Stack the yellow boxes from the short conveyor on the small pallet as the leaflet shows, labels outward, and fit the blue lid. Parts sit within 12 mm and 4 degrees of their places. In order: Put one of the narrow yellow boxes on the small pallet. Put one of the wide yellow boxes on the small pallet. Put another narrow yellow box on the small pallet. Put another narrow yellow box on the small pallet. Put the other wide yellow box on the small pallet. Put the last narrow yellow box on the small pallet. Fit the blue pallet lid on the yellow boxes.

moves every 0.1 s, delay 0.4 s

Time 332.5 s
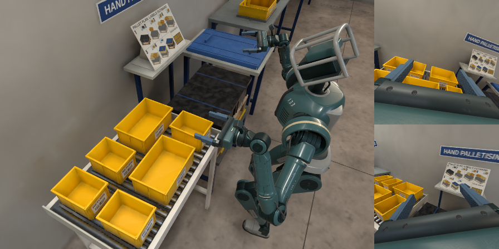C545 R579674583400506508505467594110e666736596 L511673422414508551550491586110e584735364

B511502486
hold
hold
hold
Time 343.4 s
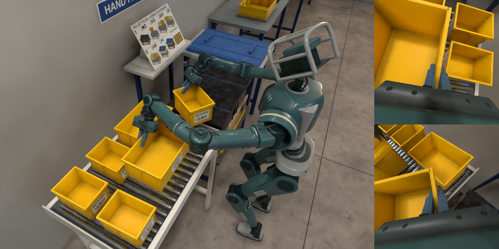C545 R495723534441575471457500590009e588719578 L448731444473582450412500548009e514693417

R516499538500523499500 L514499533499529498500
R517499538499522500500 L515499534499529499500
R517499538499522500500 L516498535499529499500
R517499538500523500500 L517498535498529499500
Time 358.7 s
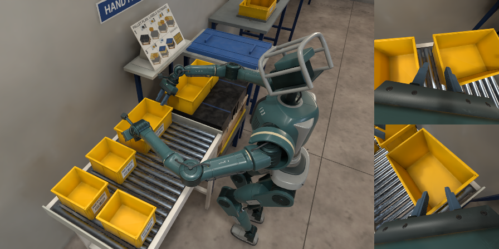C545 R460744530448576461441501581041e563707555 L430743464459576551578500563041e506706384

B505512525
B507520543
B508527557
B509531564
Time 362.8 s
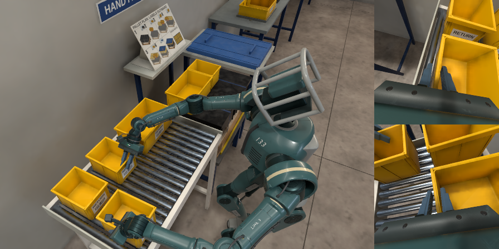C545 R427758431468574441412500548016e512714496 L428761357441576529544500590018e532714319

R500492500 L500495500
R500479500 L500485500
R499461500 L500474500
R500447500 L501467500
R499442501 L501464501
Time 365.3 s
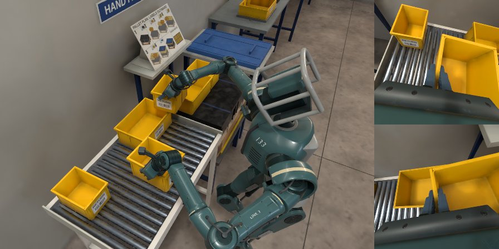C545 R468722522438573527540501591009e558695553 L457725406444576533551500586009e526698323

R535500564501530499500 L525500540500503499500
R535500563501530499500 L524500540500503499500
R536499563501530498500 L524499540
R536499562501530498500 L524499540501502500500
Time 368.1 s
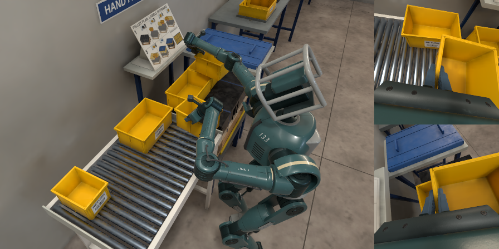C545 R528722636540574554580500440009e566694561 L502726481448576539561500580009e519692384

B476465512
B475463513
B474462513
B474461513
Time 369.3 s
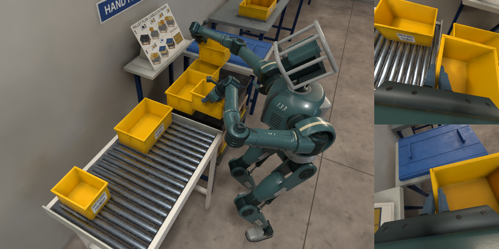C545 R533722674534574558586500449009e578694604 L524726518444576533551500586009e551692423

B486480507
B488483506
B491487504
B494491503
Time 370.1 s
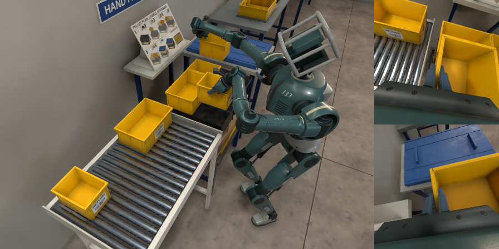C545 R534723691531574559588500453009e583694624 L533726534442576531547500588009e565692442

hold
R498519499499500500500
R496539499498500500500
R498546500
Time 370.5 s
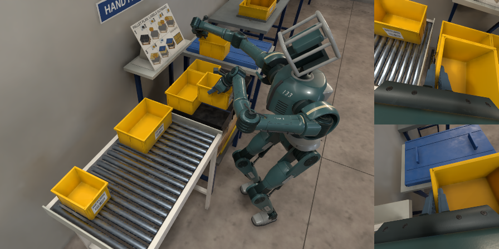C545 R534722691531574559588500453009e583694625 L533726534442576531547500588009e565692443

R500544499
R501544498
R501543498
R500533497
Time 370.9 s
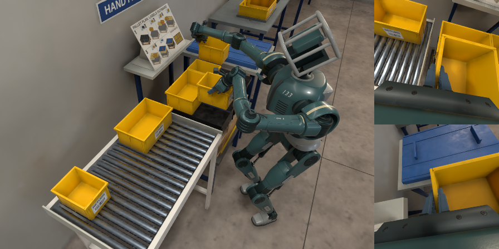C545 R532734691531575559588501453009e583697625 L533726534443576531547500588009e565692443

R499522496
R499511495
R498505494
R498503495
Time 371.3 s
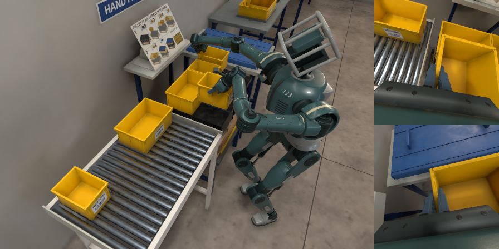C545 R532751691531575559588501453009e582702625 L533726534442576531547500588009e565692443

R500504498
hold
hold
hold
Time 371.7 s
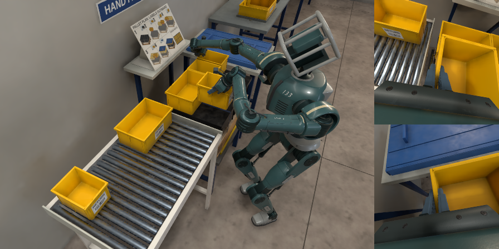C545 R531758689531575558588500453009e581704624 L533726534442576531547500588009e565692443

R500502500500500501532
hold
hold
hold
hold
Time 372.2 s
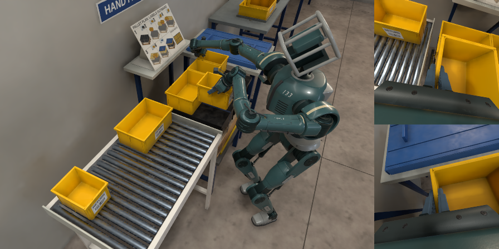C545 R531759689531575558588500453009e580704623 L533726534442576531547500588009e565692443

hold
R500492500 L500509501
R500478500 L498526503501499501500
R498468494500496500500 L498539504
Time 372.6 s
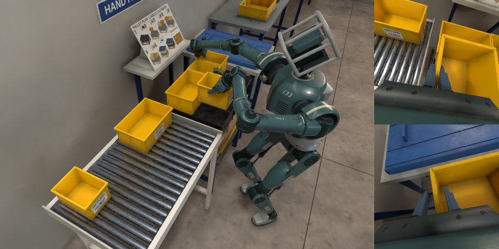C545 R531760689530575558588501453041e581704624 L533726534442576531547500588009e565692443

R494463485499490499500 L499543502
R490470475499482499500 L500542501
R485485465499475500500 L500542500
R483497459499472499500 L500537500
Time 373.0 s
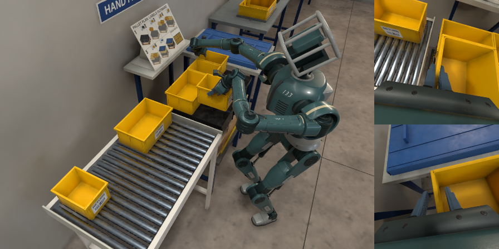C545 R531755689530575558588501453041e582703624 L532731535442575530546500589009e565694443

R482501457499471499500 L499527501
R482502456499470499500 L497516502
R482502455498470499500 L495508503
R484501459498473499500 L496505502
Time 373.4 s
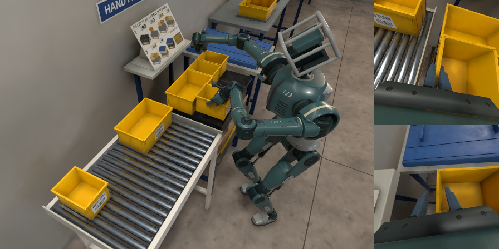C545 R527743679515576563597500477041e593699629 L532750536441575530546501589009e565705444

R487501466498479500500 L499505501
R492501478499486500500 L500504500
R496501491
hold
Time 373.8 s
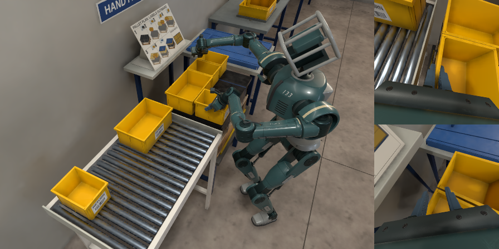C545 R519743660487576563598499521041e601697632 L530759537441575530546501589009e566710445

hold
hold
L500501500499500500532
hold
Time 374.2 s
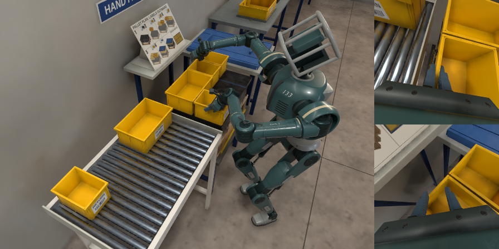C545 R516743650474577559591499542041e604697632 L530760537442575531546500589009e566711445

hold
L500500500
hold
hold
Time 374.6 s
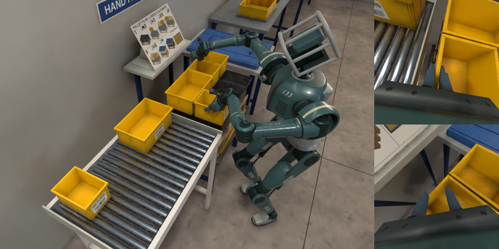C545 R516743650474577558591499542041e604697632 L530760537442576530546500589016e566711445

R498500492500496500500 L500493500
R495500477499489500500 L500480500
R491500462499481499500 L498467494e497478494
R488499449499475499500 L495460484500498501500
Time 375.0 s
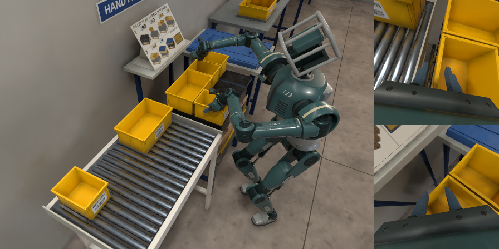C545 R516743650474577558591499542041e604697632 L530761537442576530546501589041e566711446

R486499441499472499500 L491466468500496501500
R486500439499471499500 L486482450500494500500
R487500439499471499500 L482495440500493500500
R488500439499471499500 L481499437500492500500
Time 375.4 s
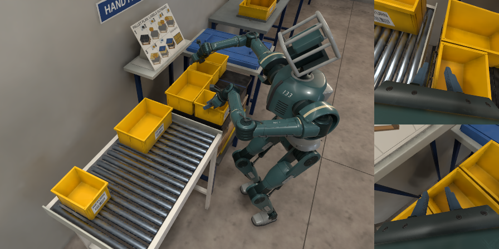C545 R513743638463578551580499559041e605697633 L530750535441575530546501589041e566706444

R488500439499471499500 L481500438500492500500
R488500438499470499500 L481500437500492500500e518496453
R489500439498471499500 L481499437500492500500
R490499439498471500500e478501493 L482498438500492500500
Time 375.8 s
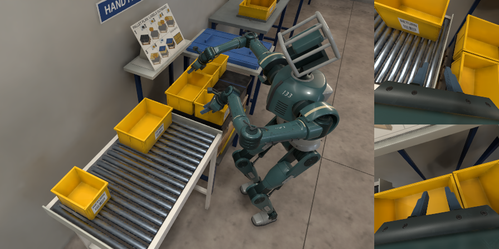C545 R507743611446578531548498588041e602698632 L523743513438575524538501593041e567701428

R490500439499471500500e475500491 L482500438500492500500e511499479
R490500439500471499500 L482500437500492500500
R491499440500471499500 L482499437500493500500
R492500440499471499500 L482498437500492500500
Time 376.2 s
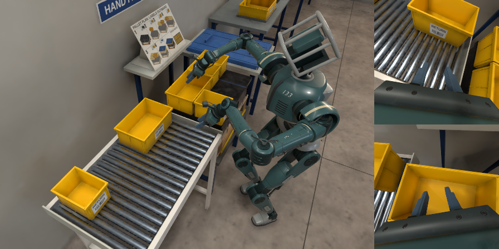C545 R502743585439579504505499600041e595699630 L515743485436575517526501597041e575700407

R492500440499471499500 L482499438500492501500
R492500440500471499500e465500476 L481499437500492501500e520496481
R493499439500471500500 L481499436500492500500
R493499441500472500500 L482498437500492500500
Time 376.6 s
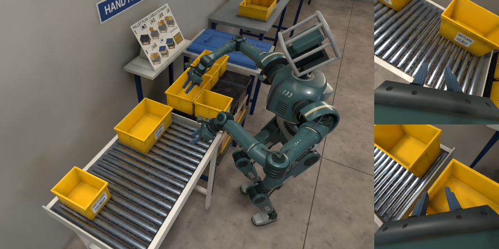C545 R498742557445580478461499592041e583699625 L507742458434575509515501599041e585700393

R494500442500471499500 L482499438500492500500
R494500442500471500500 L482499438499492500500
R494500441500471500500 L482499437499492501500
R494500442501471500500 L482499437500492501500
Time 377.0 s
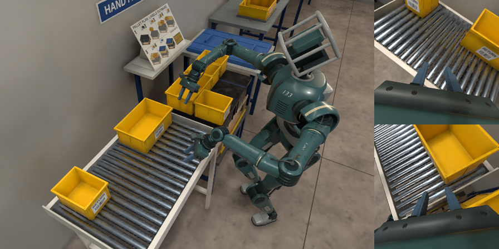C545 R495742531460581456426500567041e567700614 L499742430434575501503501600041e594699384

R494500443501471500500 L482499436500492501500e498498501
R494499444500471500500 L482499437500492500500
R495499449500474500500 L484498443499493500500
R496500458500478500500 L487499454499494501500
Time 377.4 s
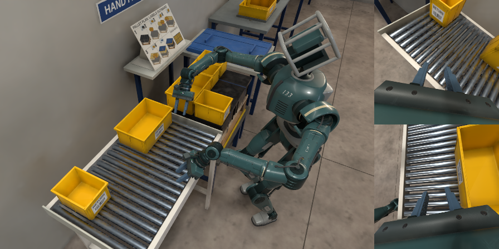C545 R492742505484581444404500529041e552702596 L491742403434574493491501600041e598700381

R497500473500486500500 L492499470500496501500
R498500489500494501500 L496499488500498500500
R499500499500499501500
R499500501
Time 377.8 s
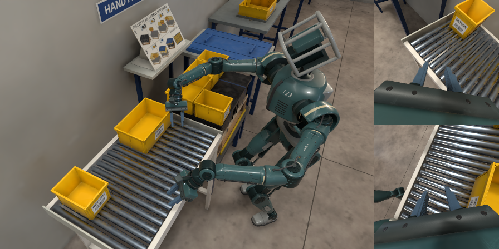C545 R490742482508582443401501488041e542704567 L484742377435574486480501598041e595700383

hold
hold
hold
hold
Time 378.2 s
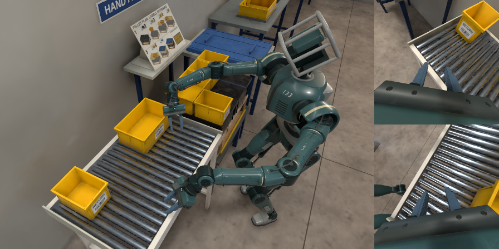C545 R489742477513582444402501479041e541703554 L482741371435574484477501597041e593700385

L499500499
hold
L500500500
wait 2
B501502498
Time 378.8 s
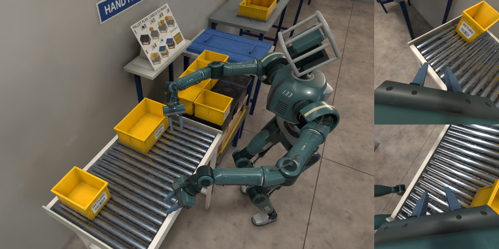C545 R489742477513582444402501479041e541703554 L482741371435574484477501597041e593700385

B502505495
B503509491
B504512488
B506515484
B507518481
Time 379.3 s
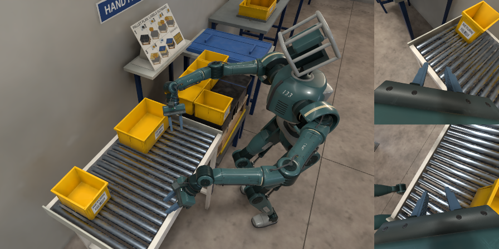C545 R489742477512582444402501479041e541703554 L481741371435574484478501597041e592700385

B508521477
B510524475
B511526472
B512528469
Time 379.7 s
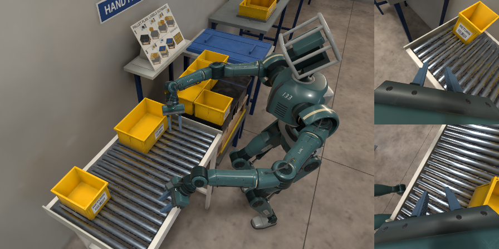C545 R487742478510582444401501483041e543703553 L475741372434574487482501598041e588700381

B512531467
B513533465
B514534463
B515535461
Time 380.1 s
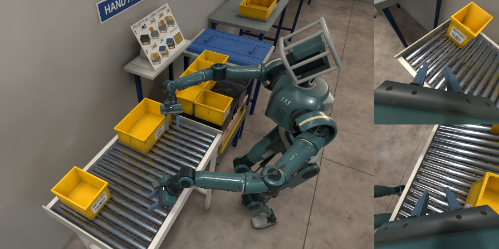C545 R483742479506582443400501491041e545703549 L463741375434574492490501599041e576700375

B515537460
B515538460
B516538459
B516538459
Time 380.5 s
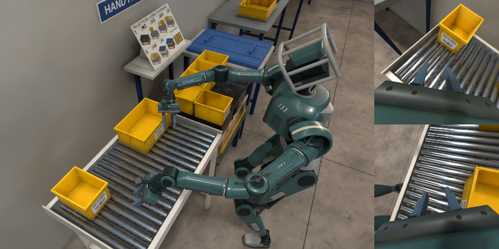C545 R479742481499582443400501502041e547703545 L447741380433574500501501600041e560700368

B516538459
B516538459
B515537460
B515537461
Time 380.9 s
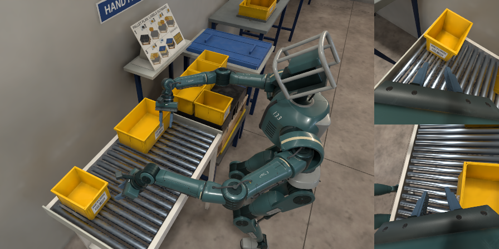C545 R474742484492582443401501515041e549703539 L429741387434574508513501599041e541700362

B514535462
B514533464
B513531466
B512529469
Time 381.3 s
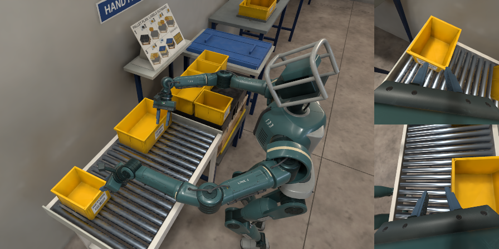C545 R469742488485582445404501527041e551703533 L413741397435574516525501597041e520700358

B510527471
B509525474
B509522477
B508519480
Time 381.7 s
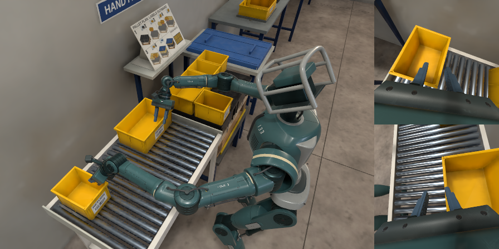C545 R465742492479582447407501537041e552703527 L400741408437574523535501594041e502700357

B506516483
B504513486
B503509490
B502505494
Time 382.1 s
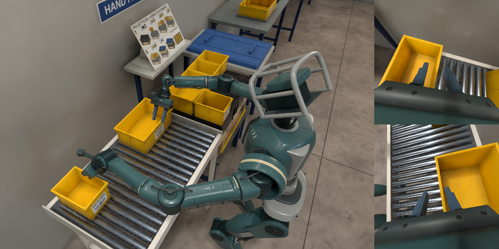C545 R463742494475582448410501544041e552703523 L391741415439574528542501591041e488700357

hold
hold
hold
hold
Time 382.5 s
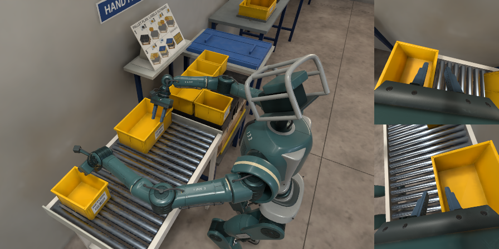C545 R462742495473582449412501548041e552703520 L387741420440574530546501589041e481700358

hold
R500517501 L501516498
R499533501500499501500 L502533496
R499540500 L501540497500499499500
R500534500 L500534499
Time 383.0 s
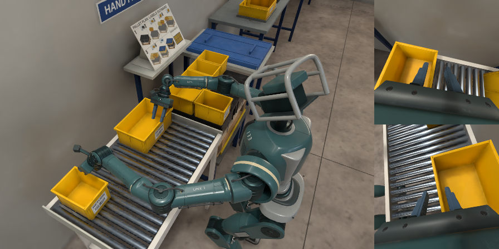C545 R462742496473582449412501548041e552703520 L387741420440574530546501589041e481700358

R501525501 L500525500
R500516501 L500516500
R500508500 L500507500
hold
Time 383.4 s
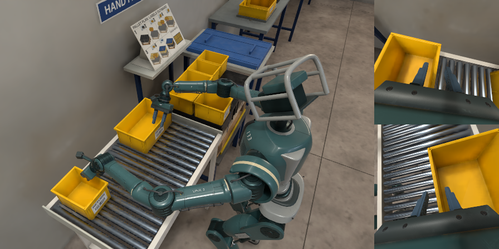C545 R462753496473582449412500547041e552708519 L388753419440575530546501589041e481705358

R500500500
hold
R500500500501500500460 L500500500500500500460
hold
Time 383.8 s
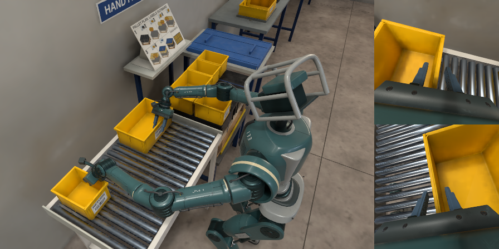C545 R462761496473582449412500547041e551712518 L388760419440575530545501589041e481708359

hold
hold
hold
hold
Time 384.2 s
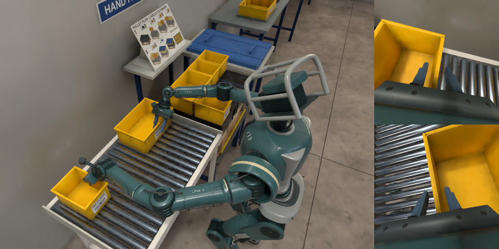C545 R462761496473582450412500547036e552712518 L388760419440575530545501589041e481708359

hold
hold
hold
hold
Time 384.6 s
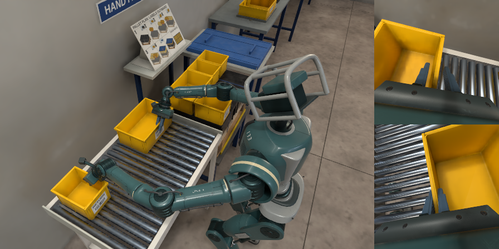C545 R462761496473582450412500547009e552712518 L388760419440575530545501589030e481708359

R500497499 L500498500
R500486499 L500486500
R500471500 L500471499
R499454500500500502500 L500455499
